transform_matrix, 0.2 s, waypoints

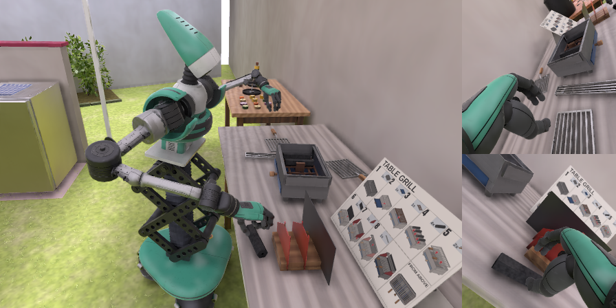R 429 -408 69, 25 14 -96, 83 48 28, 51, tips 14 14 124, 24 80 125, 7 80 125, -10 40 66, -21 39 60. L 368 400 210, 28 -21 -94, -70 62 -35, 32, tips 15 -23 124, 24 -70 125, 6 -70 126, -10 -41 66, -22 -39 60. Base. Camera 517 -1141 709, -21 87 -45, 97 25 2
right matrix: -0.502 0.829 0.246 0.429 0.865 0.482 0.140 -0.408 -0.002 0.283 -0.959 0.069; gripper: 0.051; thumb: 0.014 0.014 0.124; index: 0.024 0.080 0.125; middle: 0.007 0.080 0.125; ring: -0.010 0.040 0.066; little: -0.021 0.039 0.060
left matrix: -0.658 -0.699 0.280 0.368 -0.753 0.624 -0.209 0.400 -0.029 -0.348 -0.937 0.210; gripper: 0.032; thumb: 0.015 -0.023 0.124; index: 0.024 -0.070 0.125; middle: 0.006 -0.070 0.126; ring: -0.010 -0.041 0.066; little: -0.022 -0.039 0.060
base: 0.000 0.000 0.000

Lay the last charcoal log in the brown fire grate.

right matrix: -0.510 0.826 0.241 0.427 0.860 0.492 0.135 -0.408 -0.008 0.276 -0.961 0.049; thumb: 0.015 0.014 0.124; middle: 0.006 0.080 0.125; little: -0.021 0.039 0.059
left thumb: 0.015 -0.023 0.125; index: 0.023 -0.070 0.125; ring: -0.010 -0.041 0.065; little: -0.021 -0.039 0.060
base: 0.000 0.000 0.001
